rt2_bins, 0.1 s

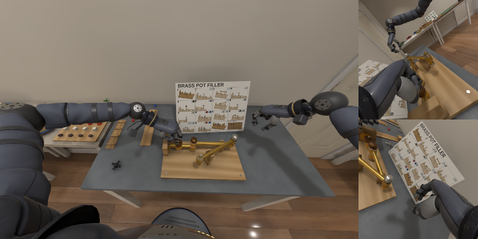R 540 -300 182, 0 0 -100, 71 70 0, 22, tips 15 29 124, 23 66 126, 7 65 125, -10 40 66, -22 39 60. L 422 78 128, -9 -33 -94, -2 94 -33, 0, tips 23 -45 82, 17 -50 125, 6 -44 78, -10 -39 71, -22 -39 63. Base. Camera 129 13 609, 67 11 -73, 16 -99 0

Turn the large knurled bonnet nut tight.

0 128 128 128 128 128 128 197 128 128 128 128 128 128 128 128 128 128 128 128 128 128 128 128 128 124 128 128 128 255 128 129 127 128 128 128 128 128 127 128 128 128 128 128 128 128 128 128
